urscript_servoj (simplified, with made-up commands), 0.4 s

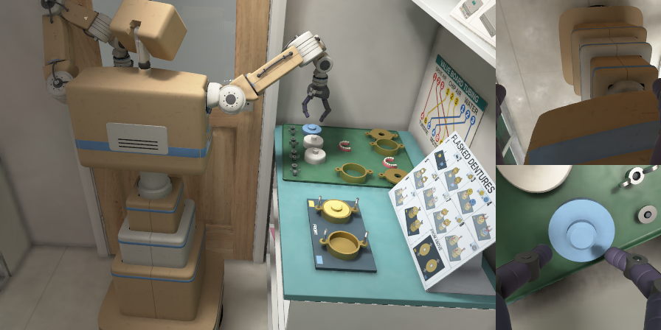R joints -26 129 1 80 -62 38 41, 339 -598 84, 0 0 -100, 50 86 0, 46, tips 0 -31 146, 0 32 147. L joints 139 19 -80 140 -65 46 -44, 185 129 172, 0 0 -100, 0 -100 0, 126, tips 0 75 146, 0 -74 147. Torso joints 432. Base. Camera -1212 -399 895, 82 4 -57, 7 -100 4
right: servoj([-0.4536, 2.2462, 0.0190, 1.4018, -1.0873, 0.6656, 0.7138])
right: rq_move(161)
right: set_thumb([0.000, -0.031, 0.146])
right: set_index([0.000, 0.032, 0.147])
left: servoj([2.4328, 0.3331, -1.3948, 2.4411, -1.1276, 0.7991, -0.7709])
left: rq_move(0)
left: set_thumb([0.000, 0.075, 0.146])
left: set_index([0.000, -0.074, 0.147])
set_torso([0.432])
set_base([0.000, 0.000, 0.0000])

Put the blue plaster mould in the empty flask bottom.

right: servoj([-0.5175, 2.2006, 0.0509, 1.4324, -1.0338, 0.5945, 0.7608])
right: rq_move(162)
right: set_thumb([0.000, -0.032, 0.147])
right: set_index([0.000, 0.031, 0.147])
